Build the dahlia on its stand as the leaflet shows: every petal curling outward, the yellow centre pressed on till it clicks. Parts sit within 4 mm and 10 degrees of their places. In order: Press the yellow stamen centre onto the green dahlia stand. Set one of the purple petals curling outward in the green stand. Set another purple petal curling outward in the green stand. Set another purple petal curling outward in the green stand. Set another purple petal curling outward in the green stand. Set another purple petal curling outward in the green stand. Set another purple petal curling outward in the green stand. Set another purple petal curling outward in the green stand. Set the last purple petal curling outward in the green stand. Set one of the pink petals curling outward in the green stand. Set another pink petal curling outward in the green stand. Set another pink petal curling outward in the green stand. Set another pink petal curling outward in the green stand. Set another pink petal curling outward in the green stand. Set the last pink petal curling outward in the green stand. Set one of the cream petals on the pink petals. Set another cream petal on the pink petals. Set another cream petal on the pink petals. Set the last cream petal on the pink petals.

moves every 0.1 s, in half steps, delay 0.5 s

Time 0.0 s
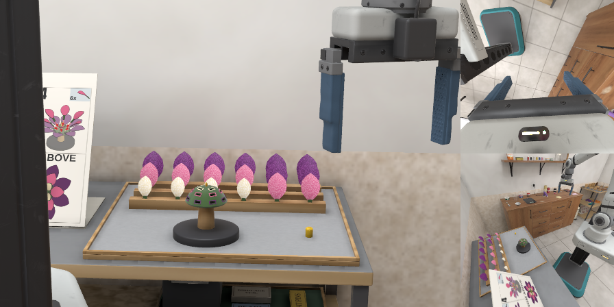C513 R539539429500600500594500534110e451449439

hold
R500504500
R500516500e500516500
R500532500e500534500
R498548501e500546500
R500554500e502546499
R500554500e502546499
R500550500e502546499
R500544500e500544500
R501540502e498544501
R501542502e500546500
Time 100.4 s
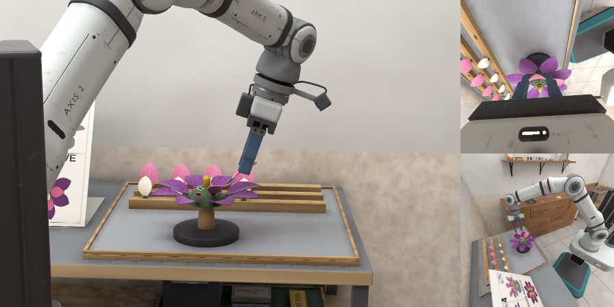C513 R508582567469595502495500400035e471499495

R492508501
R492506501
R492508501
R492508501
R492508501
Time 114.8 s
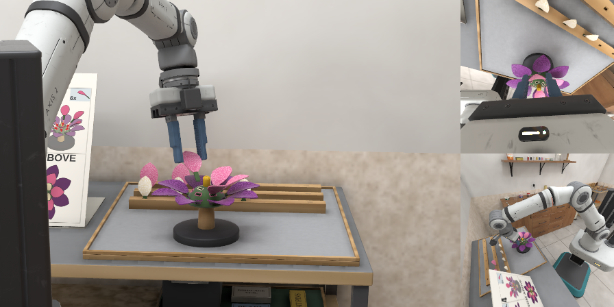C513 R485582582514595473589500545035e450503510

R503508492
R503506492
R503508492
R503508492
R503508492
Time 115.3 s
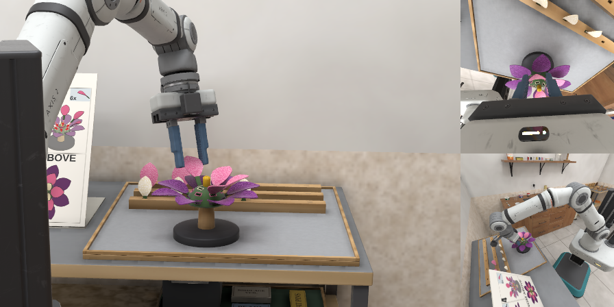C513 R486584580516594470590499543035e450504511

R502506495
hold
hold
R500500500500500500510
R500500500500500500505
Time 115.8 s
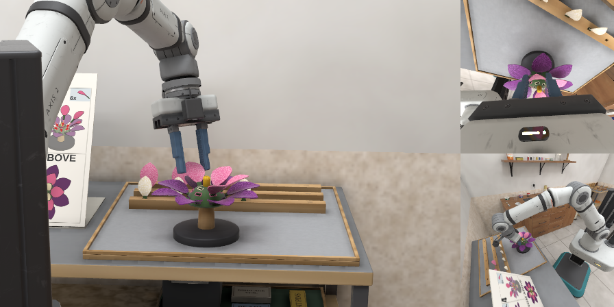C513 R487586579516594470590499543035e450503510

hold
hold
hold
R499488503
R497472508503500501500
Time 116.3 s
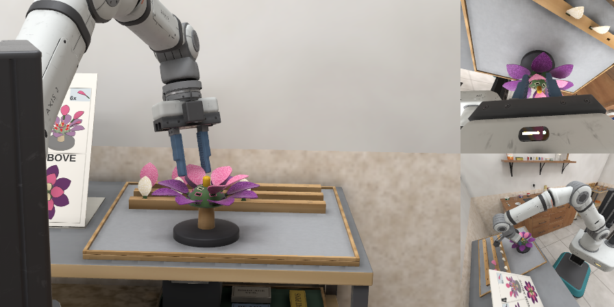C513 R487587578516594470590498543039e451503510

R490466530510506505500
R483472558521516509500
R480490587534528515500
R478508605545536517500
R478522611555542515500
R478530611561544513500
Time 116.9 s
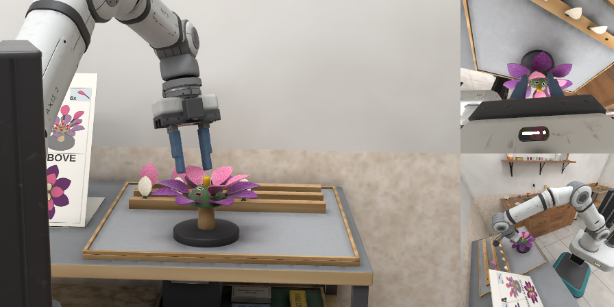C513 R486583579515595471590498543040e450503510

R478534600555540509500
R482536588547532506500
R487536567535522502500
R492532546524516502500
R496520523513508499500
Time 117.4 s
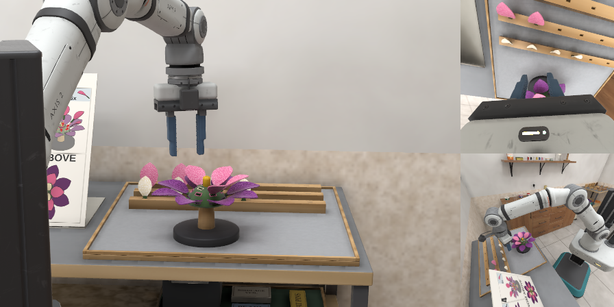C513 R482584602501600504599499516040e452506513

R497510510506504500500
hold
hold
hold
R501510504500500500506
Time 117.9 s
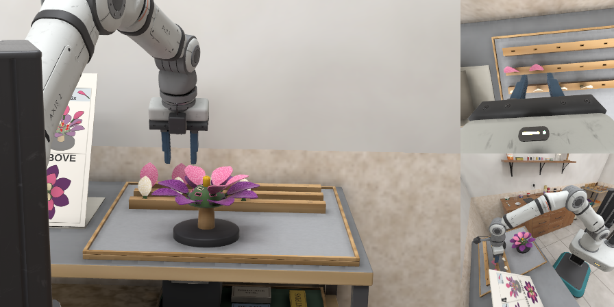C513 R478592620502594534600501494040e451508514

R500518506
R501526508
R499526509
R501522508
R501518508
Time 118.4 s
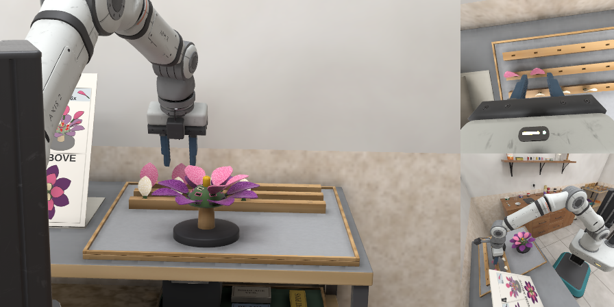C513 R478593620502593536600500493040e451508515

R500510504
hold
hold
hold
hold
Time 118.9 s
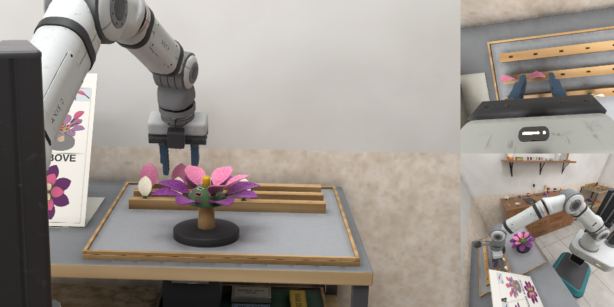C513 R478599622502593536600500493046e452511517

R500500500500500500486
hold
hold
hold
hold
hold
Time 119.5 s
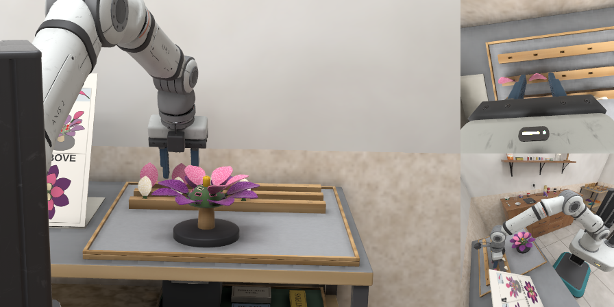C513 R478600623502593536600500493046e452512518

R502488499500498500496
R502468499
R498444490496488500500
R495428470487470499500
R489424444478450498500
R487426421470432494500
R485438405468422489500
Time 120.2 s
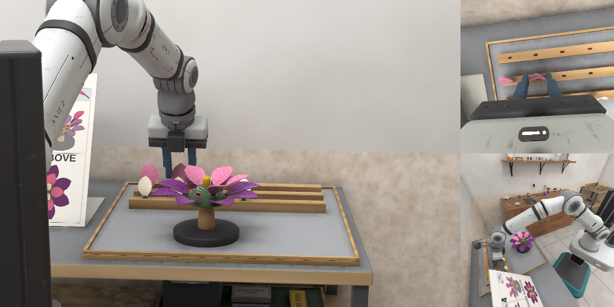C513 R478600623502593536600500493035e452512518

R485448399466416485500
R486460396467414480500
R489468393469414475500
R492480390476416471500
R495490386479416467500
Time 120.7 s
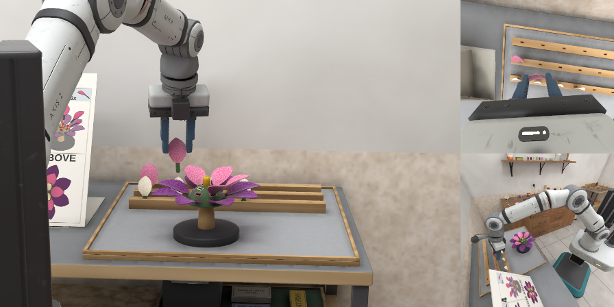C513 R476583613495597523597500524035e452506513

R503508394486424469500
R511528410489436472500
R516540436494452479500
R517542466497468486500
R513532489499482492500
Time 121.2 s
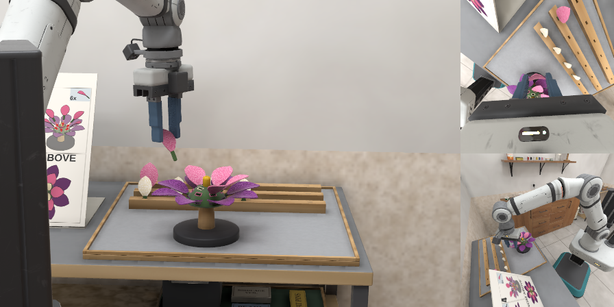C513 R473573585509599496550499586035e443491497

hold
hold
hold
hold
hold
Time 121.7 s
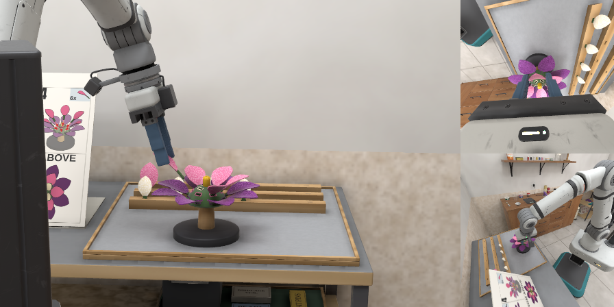C513 R475579569529596497509500600035e439484487

R504504500
R507508502499502498500
R509510501
R507510502
R508508499500502500500
R508508499
R508508499
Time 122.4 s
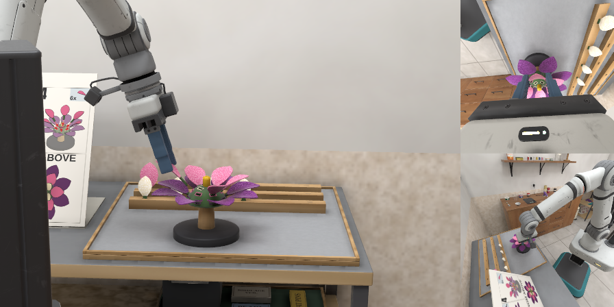C513 R477582568531595498506500600035e439484487

R508508499
R508508499
R508508499
R506508500
hold
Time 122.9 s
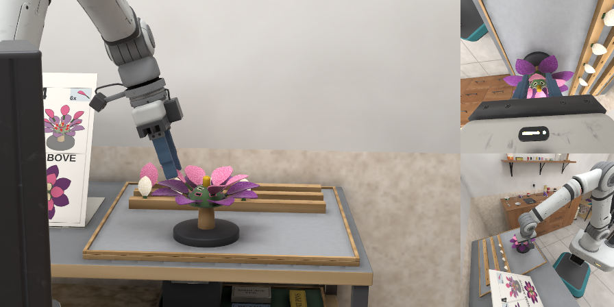C513 R479584569531595497508500600035e441486489

R502502499
hold
hold
R500500500500500500510
R500500500500500500505
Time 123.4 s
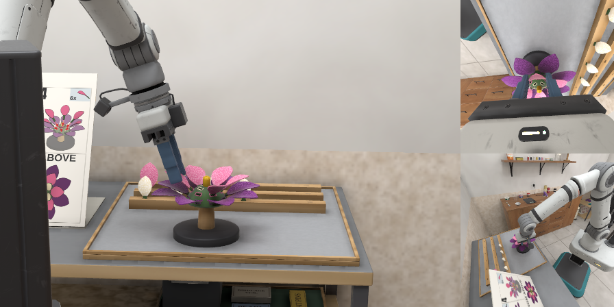C513 R481586568531595497508500600035e441486490

hold
hold
hold
R496488501
R492472501
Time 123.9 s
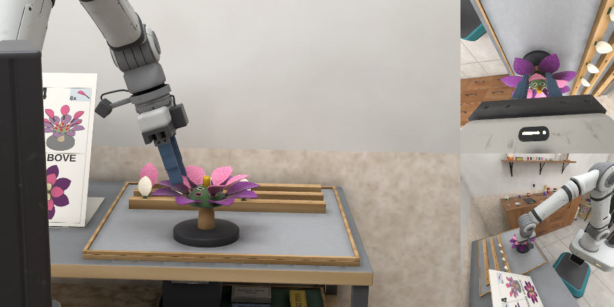C513 R481586568531595497508500600038e441486490

R484458515500512504500
R477450535502530510500
R469458565504550516500
R465474588505566519500
R464492602509576522500
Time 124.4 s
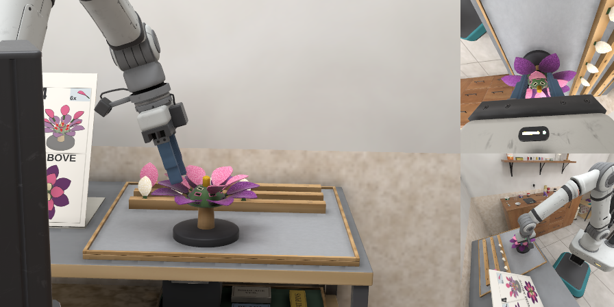C513 R480585569531595497508500600040e441486490

R467506605513582523500
R469514599519584521500
R470520597520586518500
R471528599523584515500
R471536599523582510500
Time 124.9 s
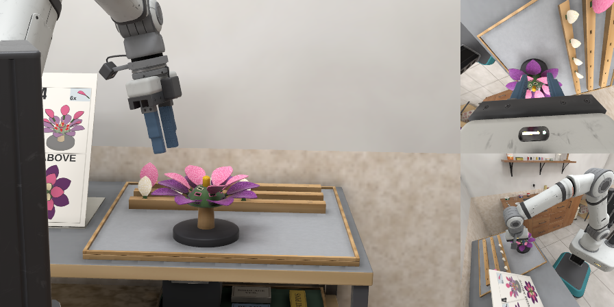C513 R474576582518598491544500590040e442491497

R475544591524574506500
R479550579521564505500
R488548558516548503500
R493544537511534500500
R496530519508518499500
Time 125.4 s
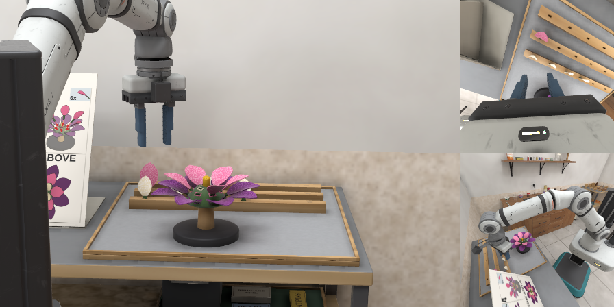C513 R466581607499600501592500538040e446507515

R498514505504508500500
hold
hold
hold
R502508499500500500506
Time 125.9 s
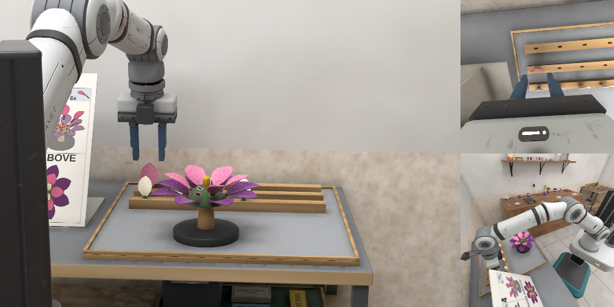C513 R462592622501599514600500495040e445517523

R503518501
R501528502
R500528504
R499524503
R499518503
R501510502
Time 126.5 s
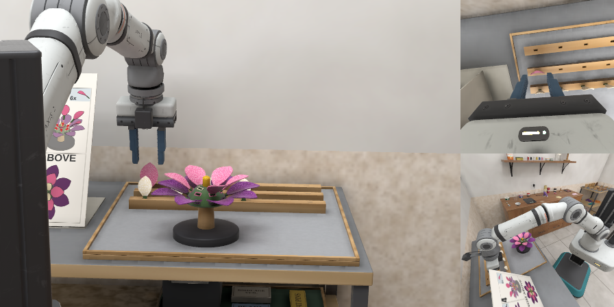C513 R462593623501599516600500493040e445517523

hold
hold
hold
hold
hold
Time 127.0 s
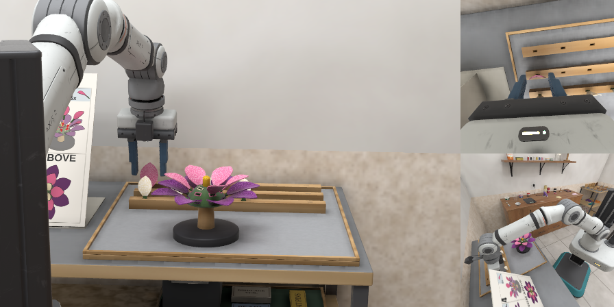C513 R462600623501599515600500493046e445519525

R500500500500500500486
hold
hold
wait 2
R499498498500500500496
R499488498
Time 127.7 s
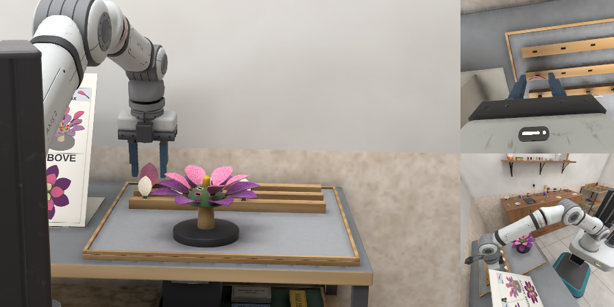C513 R462600623501599516600500493039e445520525

R499470498
R502446493497486499500
R505430479491466499500
R512424457484444497500
R516428434481428496500
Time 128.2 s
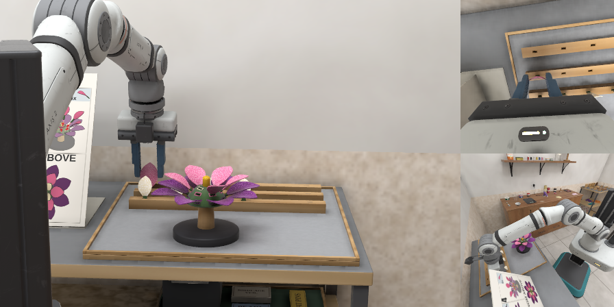C513 R462600623501599516600500493035e445519525

R518440418480416493500
R520452411479412489500
R522462412479410484500
R522470412482408481500
R522474412486408480500
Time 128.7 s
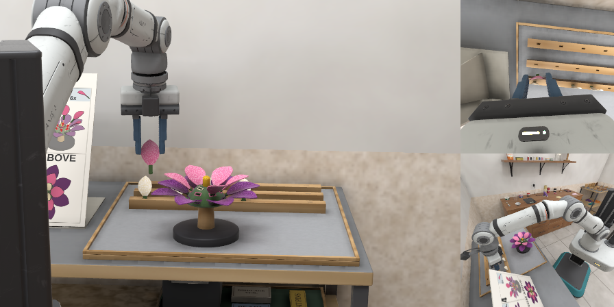C513 R464584616498600507596500527035e446514521

R522478412488408479500
R523482414491408476500
R525486414495408476500
R524490412502408476500
R528496410504410477500
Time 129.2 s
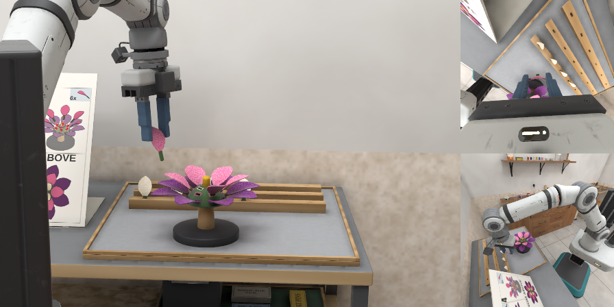C513 R469574594512599494550499587035e443499507

R529504408506412476500
R532512409509416479500
R531524418511424483500
R529538436510434488500
R526546460509450490500
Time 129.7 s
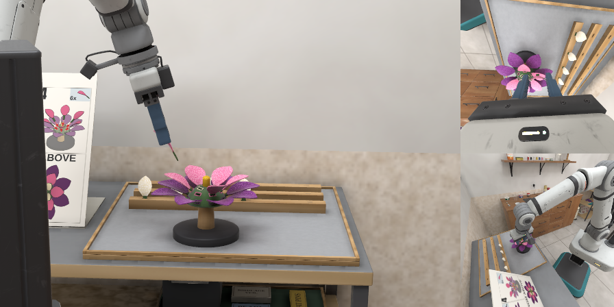C513 R474571575530595507480499598035e439485488

R520542484506466493500
R512528498505480496500
R503514503
hold
hold
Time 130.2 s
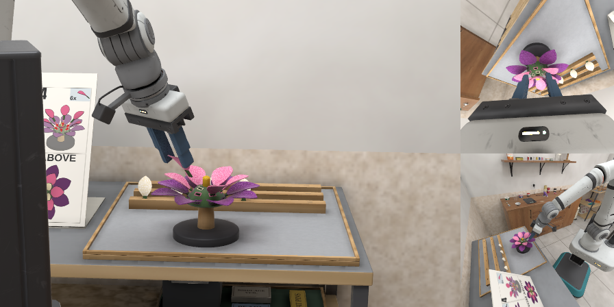C513 R482577555530588536424500565035e436475461

hold
hold
R501504504501500497500
R502508506502502495500
R501510508
R503508507
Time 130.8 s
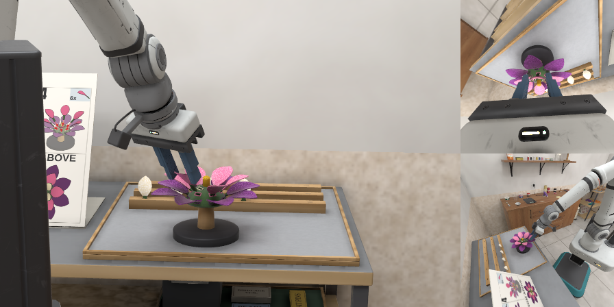C513 R484582554528587542417500556035e437475461

R505508507502500499500
R505508507
R505508507
R505508507
R505508507
R505508507
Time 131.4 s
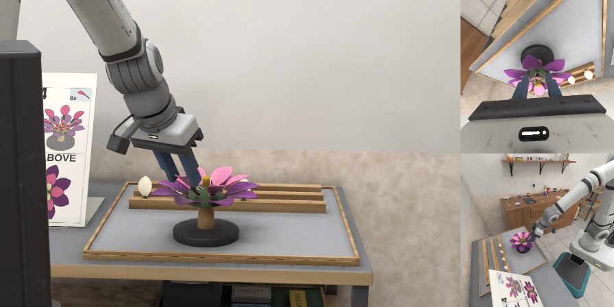C513 R484583556530586542417501556035e438476463

R504506505
R501504504
hold
hold
R500500500500500500510
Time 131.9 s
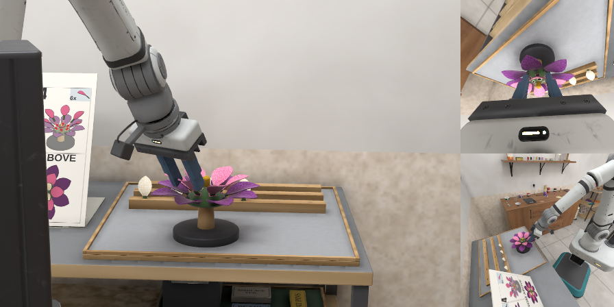C513 R485585558530585543417501556035e439476465

R500500500500500500505
hold
hold
hold
R496490495
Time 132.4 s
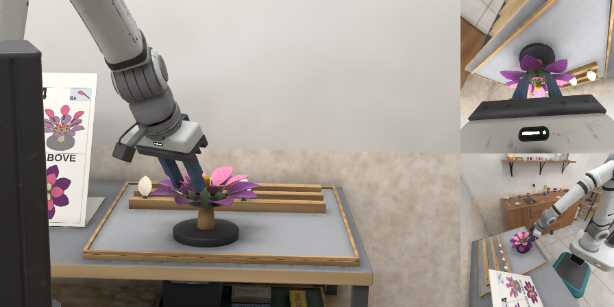C513 R486586558530585543417501556035e439477467

R491476488
R495460493495516504500
R503450507488538509500
R517454532485560516500
R528468551483574522500
R536482561484582525500
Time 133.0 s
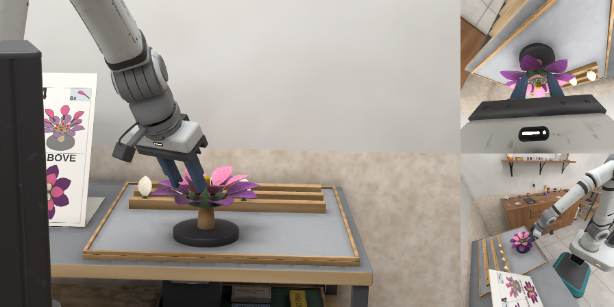C513 R485585558530585543417501556040e439476464

R535492564487584527500
R533498560492586529500
R533502558494588530500
R533508558501588532500
R530510557505588530500
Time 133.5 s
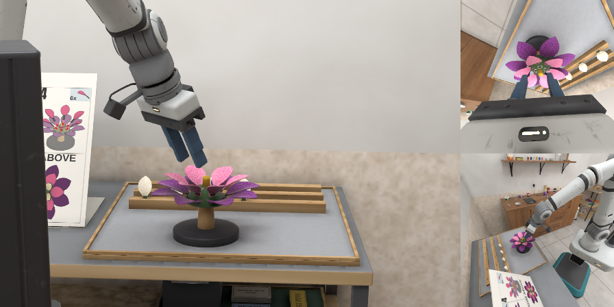C513 R488576562533591523443500582040e440478471

R529512555511588530500
R529516555515588528500
R529522555520588524500
R529526555523588521500
R528532556526588518500
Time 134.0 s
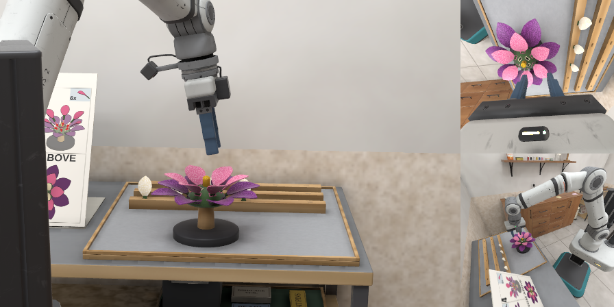C513 R497576579512599497521501598040e455495499

R528538556527586515500
R523544549527578509500
R517548540524568506500
R511544530520554501500
R505536519515538501500
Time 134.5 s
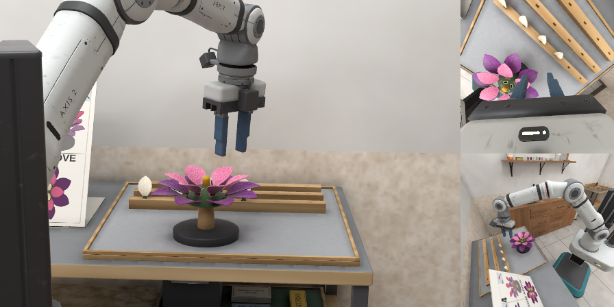C513 R503580591493599509579500562040e463504505

R502524510508522499500
hold
hold
hold
R500508506500498500496
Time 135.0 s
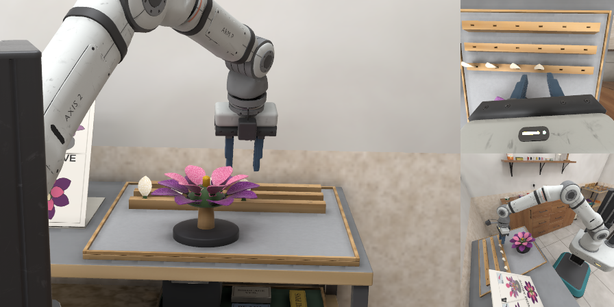C513 R509592603500594534600500500040e465505506

R502518512
R501528515500500500500
R502526512
R501522508
R500518506
